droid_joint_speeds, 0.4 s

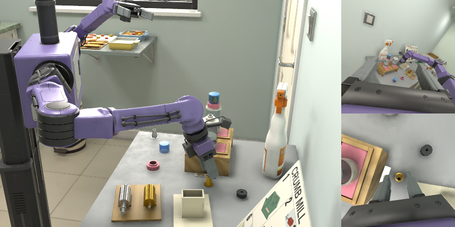R joints 116 84 59 107 65 77 -9, 517 -421 51, 33 6 -94, 18 -98 0, 39. L joints 158 99 60 141 125 41 -16, 367 146 403, 45 -89 -7, -86 -46 21, 94. Torso joints 753. Base. Camera 264 -1373 662, 13 91 -40, 99 -15 0

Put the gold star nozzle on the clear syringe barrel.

[-0.09, -0.03, -0.07, -0.02, 0.02, -0.18, 0.08, 0.59, 0.00, 0.00, 0.00, 0.00, 0.00, 0.00, 0.00, 0.00, 0.000, 0.000, 0.000, 0.000]
